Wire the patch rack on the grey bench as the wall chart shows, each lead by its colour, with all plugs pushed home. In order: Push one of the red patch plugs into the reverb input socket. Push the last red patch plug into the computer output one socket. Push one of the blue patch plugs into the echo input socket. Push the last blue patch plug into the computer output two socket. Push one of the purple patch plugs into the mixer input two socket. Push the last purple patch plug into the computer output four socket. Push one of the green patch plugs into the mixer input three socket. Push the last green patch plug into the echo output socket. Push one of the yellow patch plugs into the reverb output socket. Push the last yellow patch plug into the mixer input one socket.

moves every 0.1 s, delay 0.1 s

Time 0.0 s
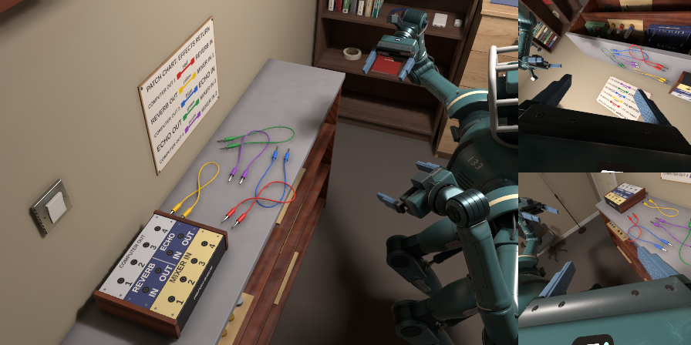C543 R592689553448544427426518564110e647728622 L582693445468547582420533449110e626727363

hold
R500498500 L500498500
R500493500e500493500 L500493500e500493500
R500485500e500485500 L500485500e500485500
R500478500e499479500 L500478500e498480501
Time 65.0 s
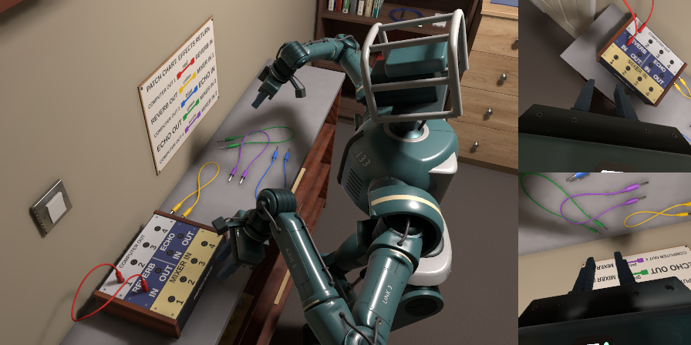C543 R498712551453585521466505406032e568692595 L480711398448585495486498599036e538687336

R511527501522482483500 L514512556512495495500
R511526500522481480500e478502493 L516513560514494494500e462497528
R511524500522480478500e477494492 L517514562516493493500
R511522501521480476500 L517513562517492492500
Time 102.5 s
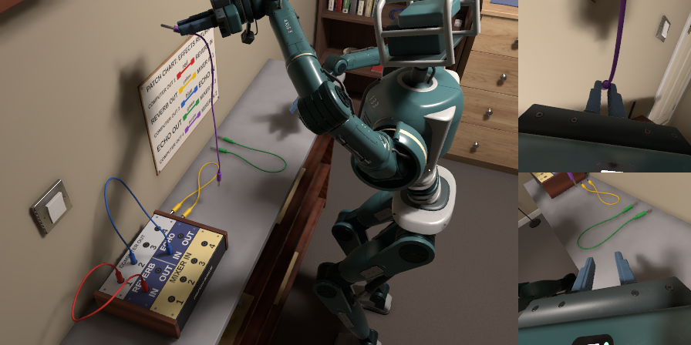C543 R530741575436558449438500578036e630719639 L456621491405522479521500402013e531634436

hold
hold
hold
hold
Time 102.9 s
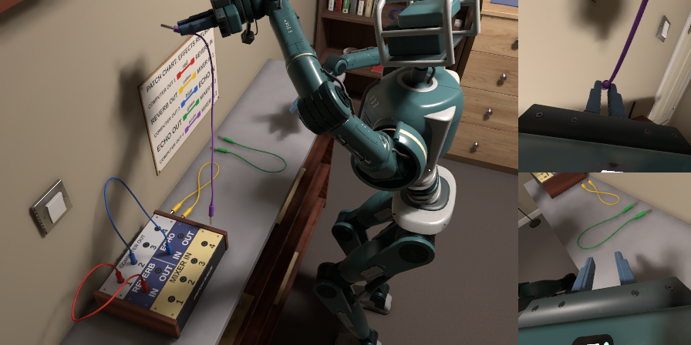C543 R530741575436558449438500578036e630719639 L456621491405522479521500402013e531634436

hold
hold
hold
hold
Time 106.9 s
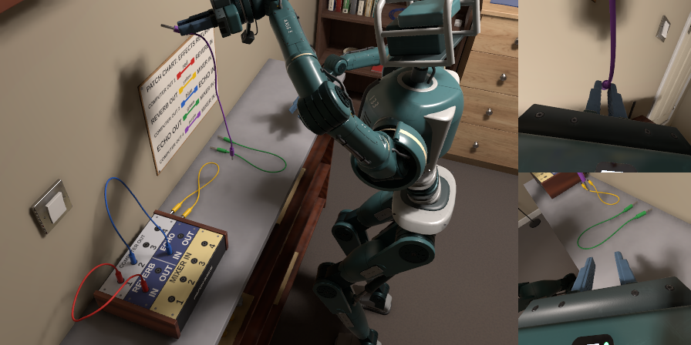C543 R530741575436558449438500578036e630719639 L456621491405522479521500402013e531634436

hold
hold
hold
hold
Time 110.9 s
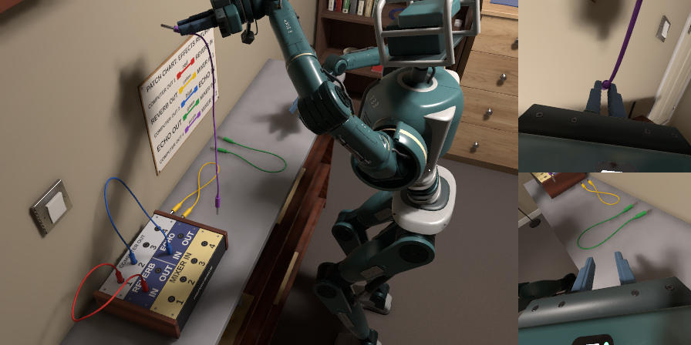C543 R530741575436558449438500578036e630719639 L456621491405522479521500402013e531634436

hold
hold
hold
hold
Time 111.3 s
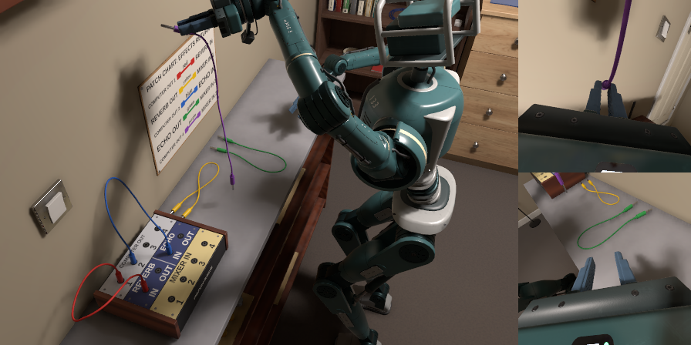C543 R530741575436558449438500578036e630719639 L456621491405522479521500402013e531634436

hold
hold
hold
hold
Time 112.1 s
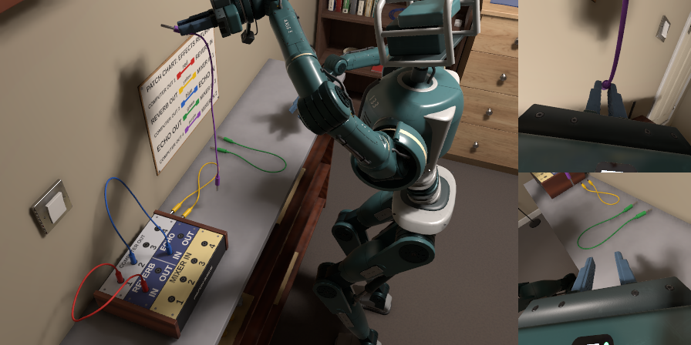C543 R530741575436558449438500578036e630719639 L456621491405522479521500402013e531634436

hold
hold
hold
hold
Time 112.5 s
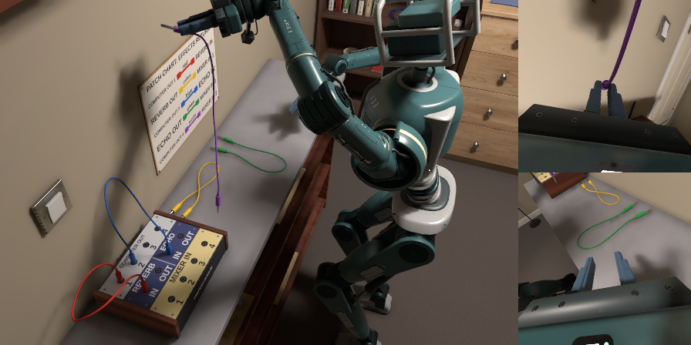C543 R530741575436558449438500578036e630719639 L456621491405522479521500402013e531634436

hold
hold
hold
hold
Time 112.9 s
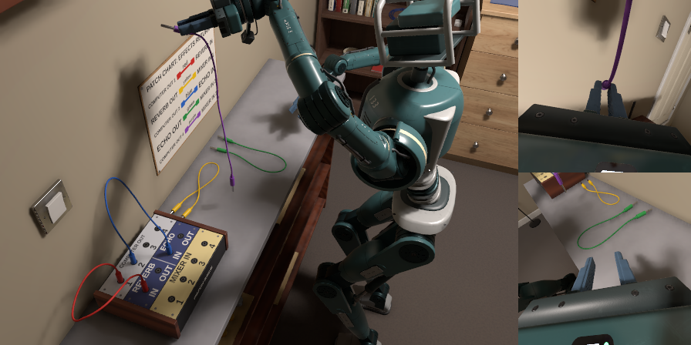C543 R530741575436558449438500578036e630719639 L456621491405522479521500402013e531634436

hold
hold
hold
hold
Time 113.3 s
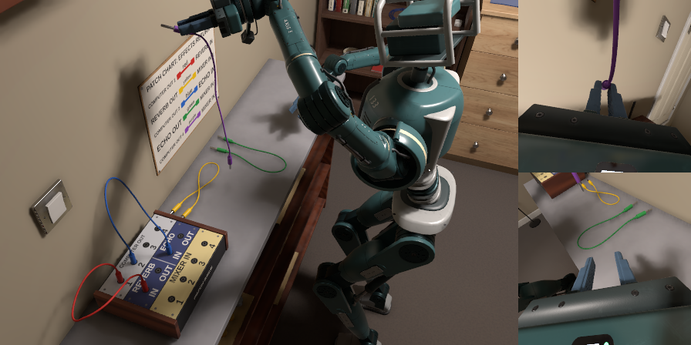C543 R530741575436558449438500578036e630719639 L456621491405522479521500402013e531634436

hold
hold
hold
hold
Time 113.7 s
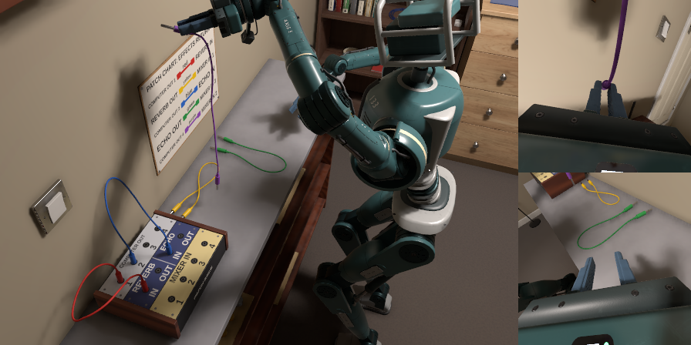C543 R530741575436558449438500578036e630719639 L456621491405522479521500402013e531634436

hold
hold
hold
hold
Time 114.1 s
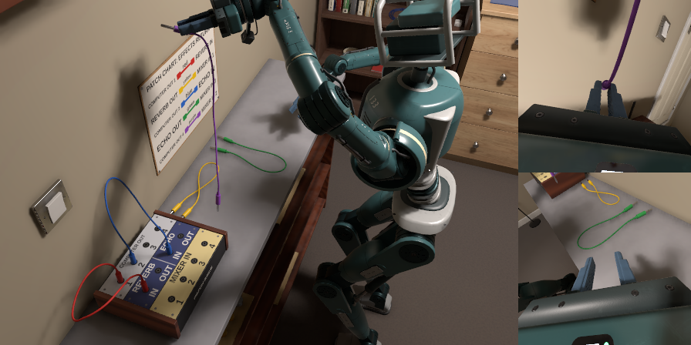C543 R530741575436558449438500578036e630719639 L456621491405522479521500402013e531634436

hold
hold
hold
hold
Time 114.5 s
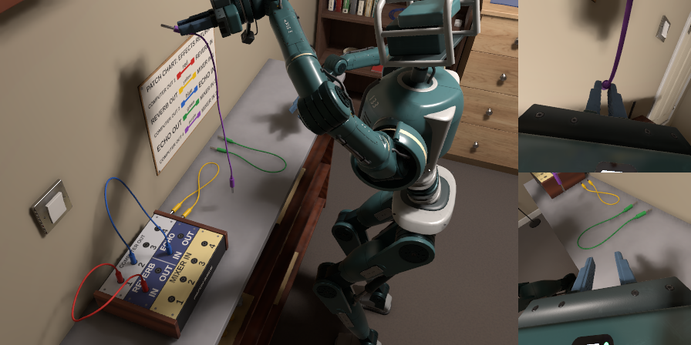C543 R530741575436558449438500578036e630719639 L456621491405522479521500402013e531634436

hold
hold
hold
hold
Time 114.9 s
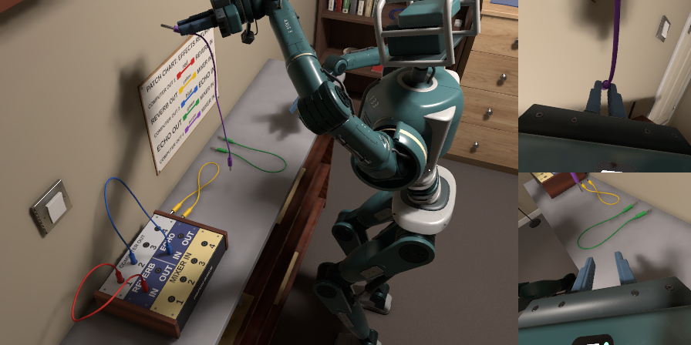C543 R530741575436558449438500578036e630719639 L456621491405522479521500402013e531634436

hold
L505516504
L510533509
L517546515500499500500
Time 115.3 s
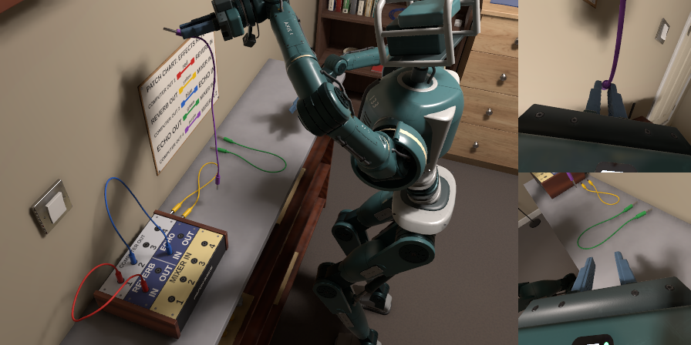C543 R530741575436558449438500578036e630719639 L458626493405522479521500402013e531635436

L523551519500498499500e495501507
L530554524500496499500e495497517
L534553526501495499500e493496528
L535553528501494498500e494493537
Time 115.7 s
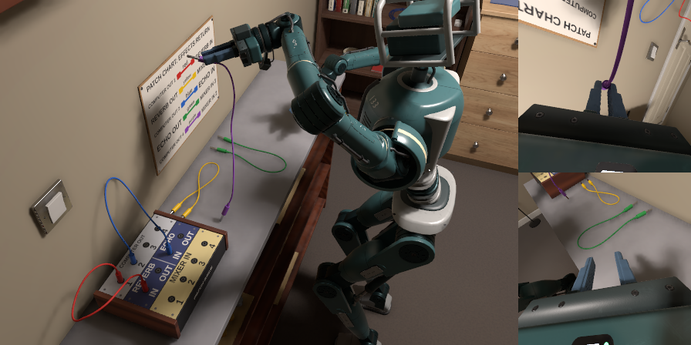C543 R530741575436558449438500578036e630719639 L469647501406522476525500403013e529636439

L534553529501493496500e505485547
L531555529501493495500e511483555
L527557529502492494500e511489559
L522560528504492493500e508498560
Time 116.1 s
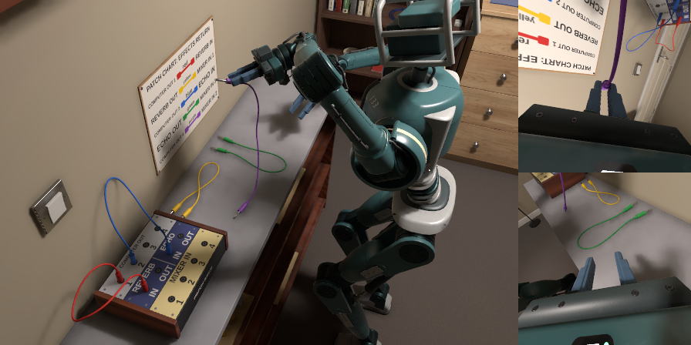C543 R530741575436558449438500578036e630719639 L483671513410527467534500406013e530631458

L517562529505492492500e498512557
L512563529505492491500e487524551
L507565527505492490500e482533546
L500565525505492491500e481538539
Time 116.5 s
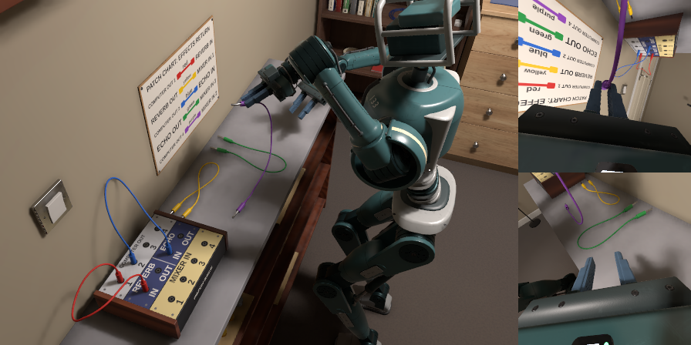C543 R530741575436558449438500578036e630719639 L490697525418539457546500411013e529635483

L493564524505493492500e481542533
L483563521505494492500e479546525
L474561517505494493500e478549518
L466557513504495495500e482548514
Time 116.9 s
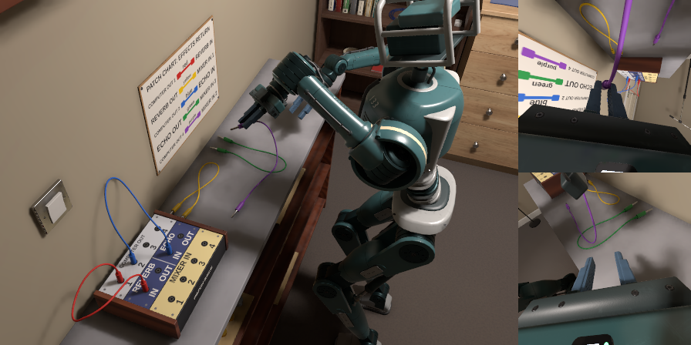C543 R530741575436558449438500578036e630720639 L485725535429552451556500417013e521653498

L463552511503496497500e484550510
L466543509502497498500e486549505
L470536507502499499500e488546502
L476528506501500500500e494536501
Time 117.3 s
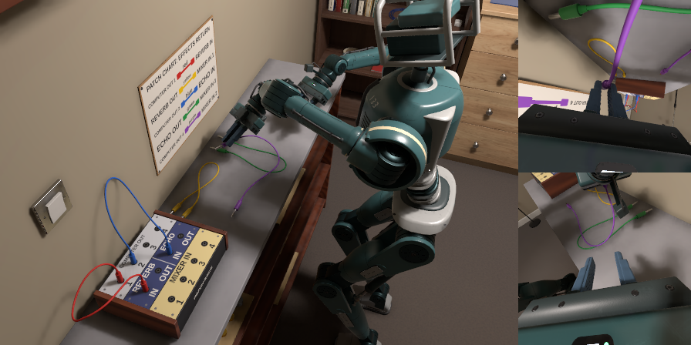C543 R530741575436558449438500578036e630719639 L471746539436557449562500422013e514675503

L481520504e497528501
L489510503e499515500
Le500503500
L499499500
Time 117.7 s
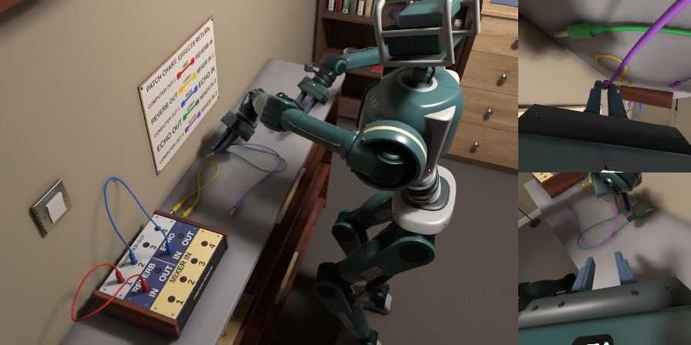C543 R530741575436558449438500578036e630719639 L465754541436557449562500422013e513687504

hold
hold
hold
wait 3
R499502488500499500500e493541482 L496492497
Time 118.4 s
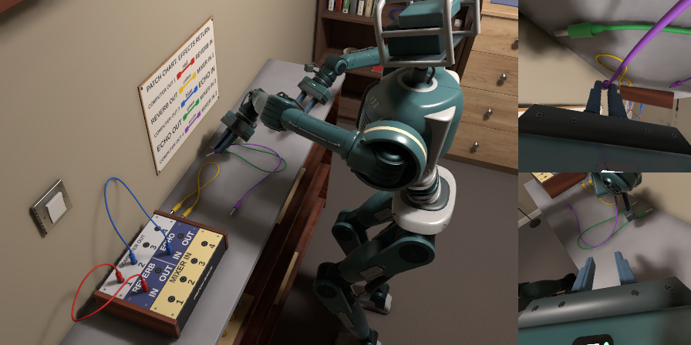C543 R530741575436558449438500578036e630720639 L465754541436557449562500422013e513687504

R498504478e487569465 L492484495
R497505475500501500500e483568457 L491481494
R496505468e477562448 L491480493
R496507458e473558439 L490478493
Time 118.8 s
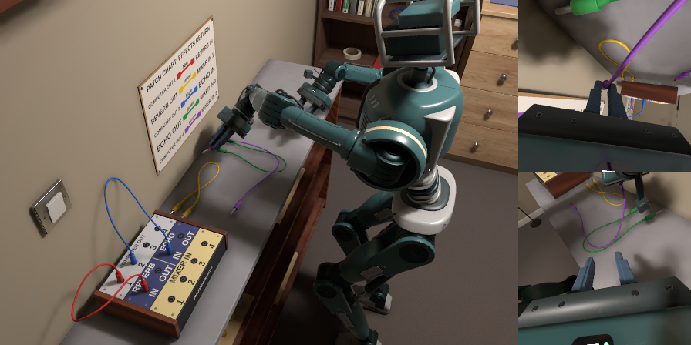C543 R529743566436558449438500578036e626741627 L462747539436557449562500422013e512683502

R494508451500499500500e472550432 L490478492
R491509446500498500500e473541424 L491480493
R486510443500497500500e475533417 L493485495
R481509443500497500500e478522414
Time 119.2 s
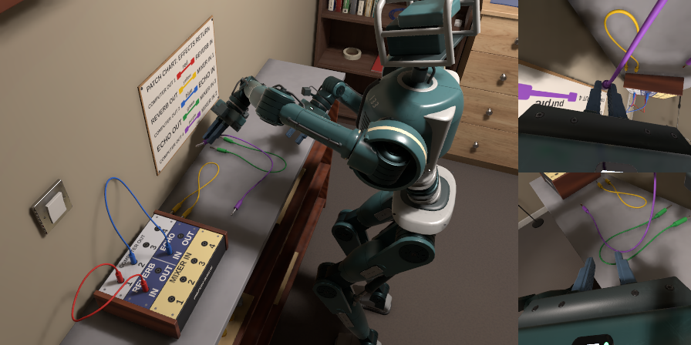C543 R526747545437558448436500577036e614763599 L458738536436557449562500422013e510677498

R476509446500496500500e478509429 L499498500
R470508449500495500500e472499459
R463508454500495501500e466493481
R458508459499495501500e461489493
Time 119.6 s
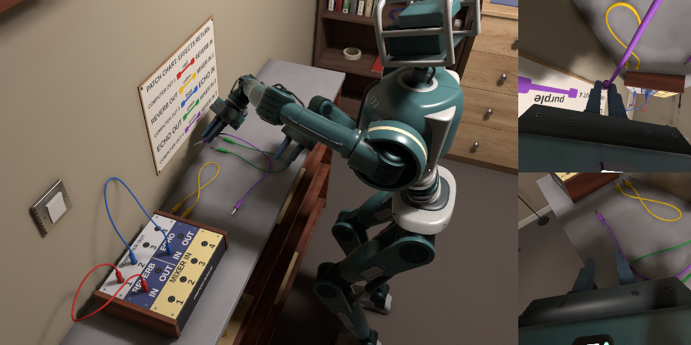C543 R514751522441558444431500573036e603768570 L457737536436557449562500422013e510676497

R456509462499496500500e459486497
R455509464499497500500e458482498
R458508467500497501500e463482492
R464507472500498501500e471484486
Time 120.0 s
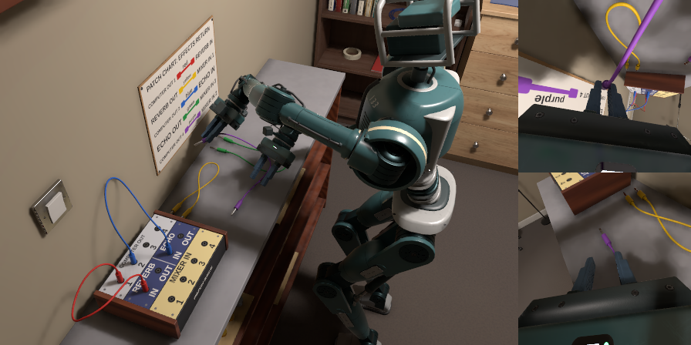C543 R495755505445558440427500568036e586762567 L457737536436557449562500422013e510676497

R471506477499499500500
R478506481
R485504488
R493502496
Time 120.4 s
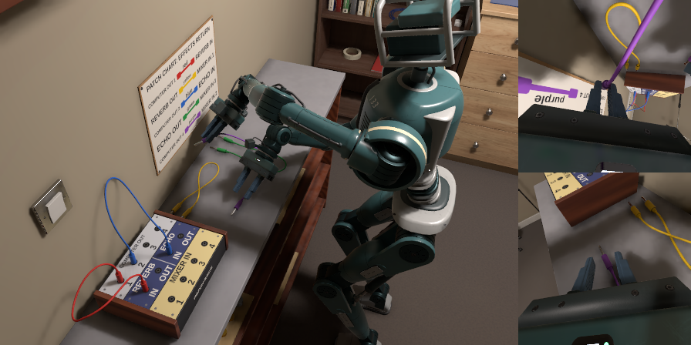C543 R484757495446558439425500566036e576756561 L457737536436557449562500422013e510676497

R498500500
hold
hold
R497506497500495501500e498493503
R495512494500492501500e495490504
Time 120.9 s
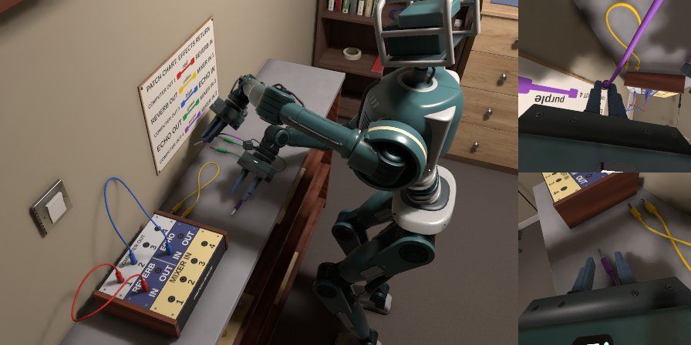C543 R483758495445558439426500567036e575755560 L457737536436557449562500422013e510676497

R496516495500494500500
R499516498500497500500
R500511500
R500507501
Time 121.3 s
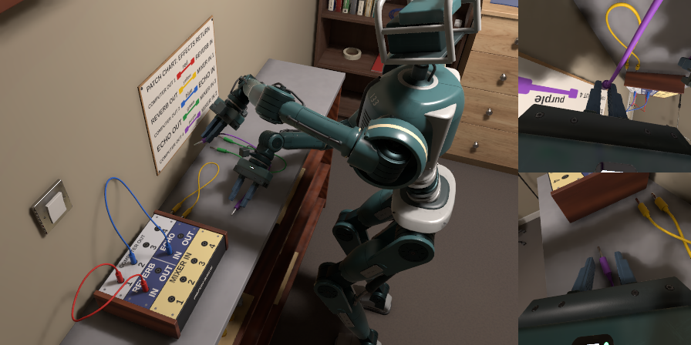C543 R481764493451557435420500560036e574753560 L457737536436557449562500422013e510676497

R500505500
R500505500
hold
hold
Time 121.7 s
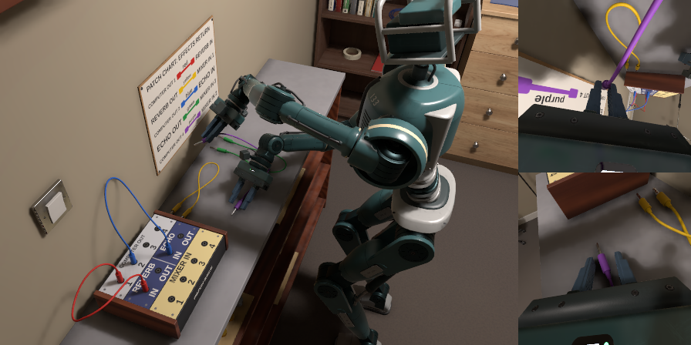C543 R481766493450557434420500560036e574753560 L457737536436557449562500422013e510676497

R500503500500500500464
hold
hold
hold
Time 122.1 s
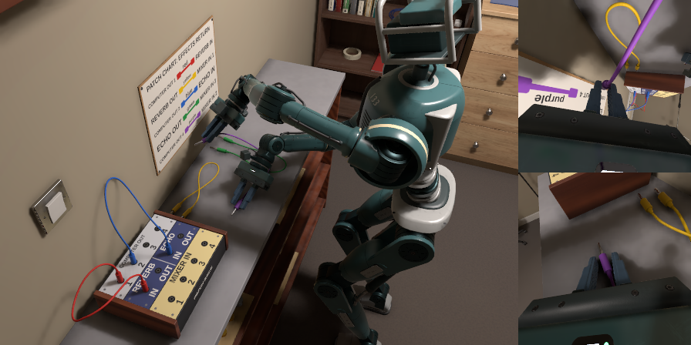C543 R482766492451556434420500560021e575754560 L458737536436557449562500422013e510676497

hold
hold
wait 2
L499489500506498502500
L498479500512495505500
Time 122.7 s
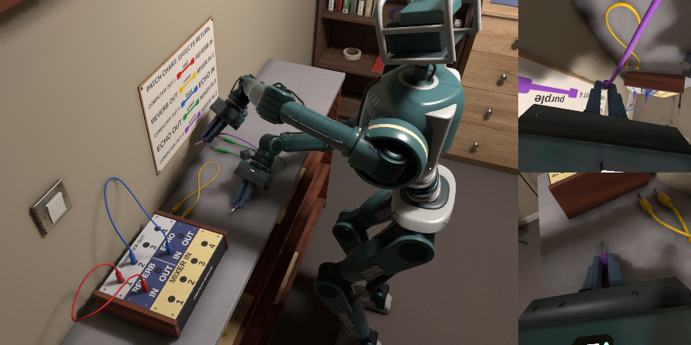C543 R482766492451556434420500560013e575754560 L457737536436557449562500422013e510676497

L497478495519491507500
L496484489524489509500
L493487484528486510500
R500500501 L493490482530485509500
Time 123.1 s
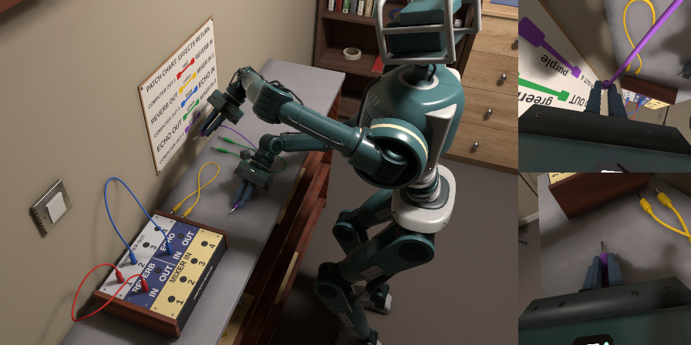C543 R482766492451556434420500560013e575754560 L456729534435563457569526433013e508669488

R505488501503499501500 L492491481531483508500e493491458
R512474500506498503500 L493490481532482507500e495493458
R522464499511494508500 L494489480532482505500e496496457
R529462499517490513500 L493490479531482504500
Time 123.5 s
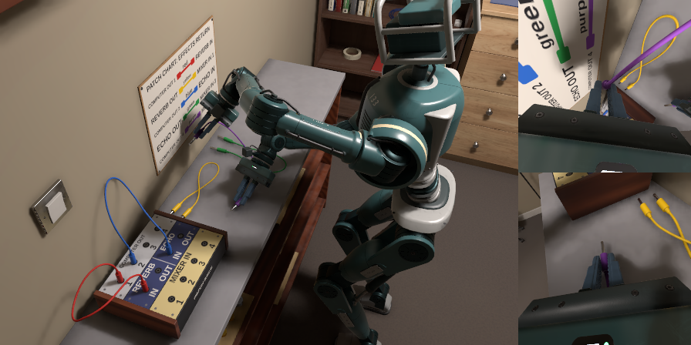C543 R484761493450558436419496559013e575754561 L453725526435571472576558471013e504666471

R533462499523487516500 L492490479531481503500
R535463499526485517500 L493491479531480502500
R533462501528484517500e475480513 L493491476531480500500
R530463504529483516500e469472512 L492492475530480498500
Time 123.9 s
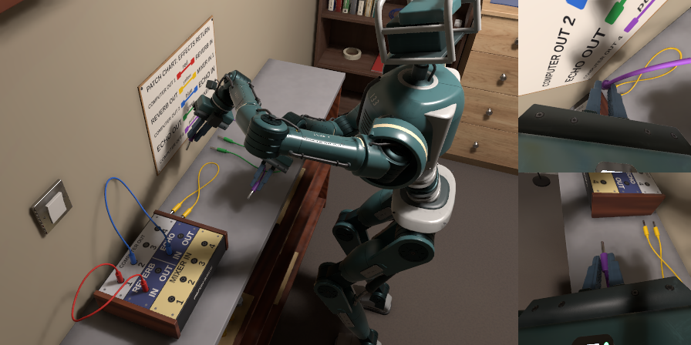C543 R500743492446566448416457533013e568749568 L450720516438578491573562529013e504668447

R524463510530481514500e467465511 L492492474530479497500
R516464517530480512500e468461512 L492492473529479496500
R505467524530480511500e467452521 L492493471529479495500
R495472529530480510500e470447528 L492494470527480493500
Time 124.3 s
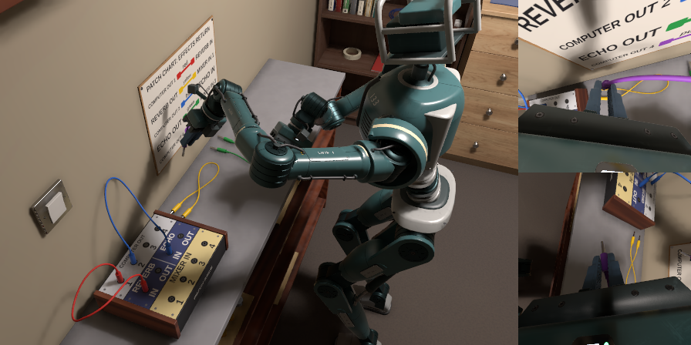C543 R508729497444573462423437493013e558737572 L447716506441581505561540568013e507671434

R486477532530479509500e477448527 L493495471524482493500
R482481532530478507500 L493496472520485494500
R479484531530478505500 L494497474512490496500
R478486531530479504500 L496497477506495498500
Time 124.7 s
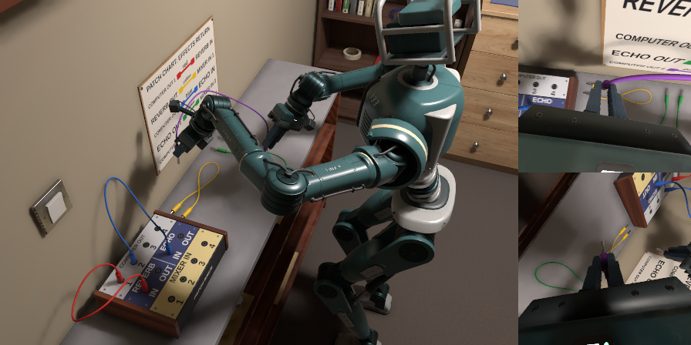C543 R504719510443579479441443443013e548716583 L444714494446582520541506591013e513676420

R477486533529479503500 L498498486
R476486534528479502500
R476488535526480500500
R477489536523482499500
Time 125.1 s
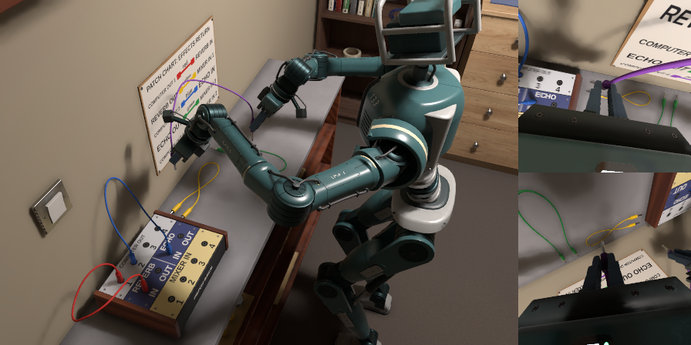C543 R494712524444582497467474409013e546701589 L443713487447582522537500593013e515678415

R479490536517487499500
R481491533511492499500
R484493529506496500500
R488495522
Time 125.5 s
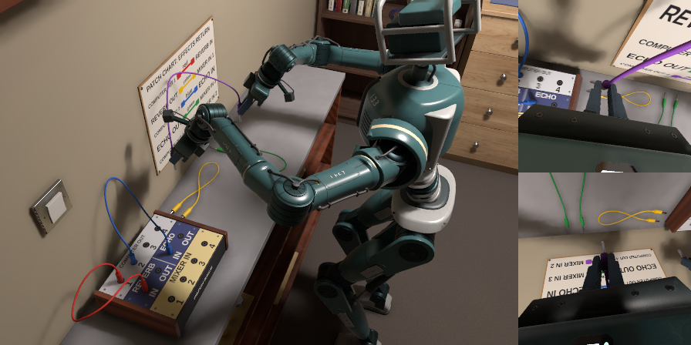C543 R485708539445583507486500401013e548693596 L443713487447582522537500593013e515678415

R494497513
hold
hold
R500500499
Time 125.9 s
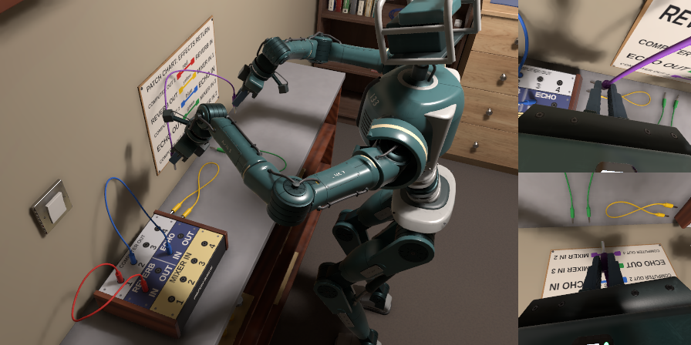C543 R482707545444583508487501401013e549692599 L443713487447582522538500593013e515678415

hold
hold
hold
B500501502
B501504510
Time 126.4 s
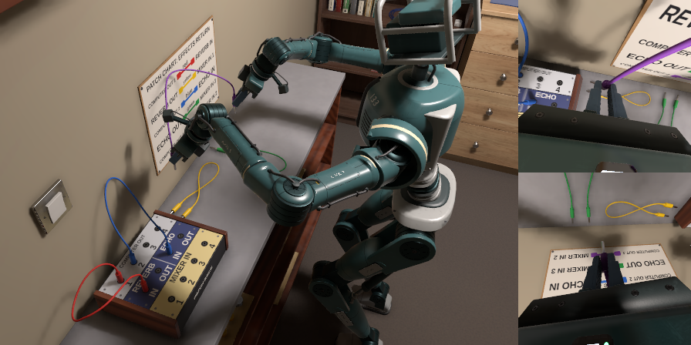C543 R482707545444583508487501401013e549692599 L443713487447582522538500593013e515678415

B503509523
B504515538
B505521551
B506525561
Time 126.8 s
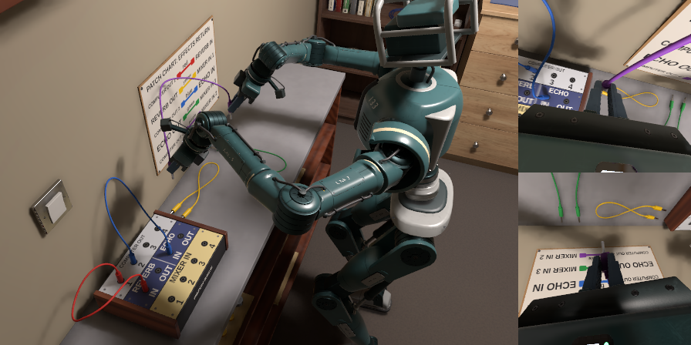C543 R476707531444583503496501400013e536692587 L442713470445582517530500596013e522678401

B507528568
B507529572
B507530574
B506529571
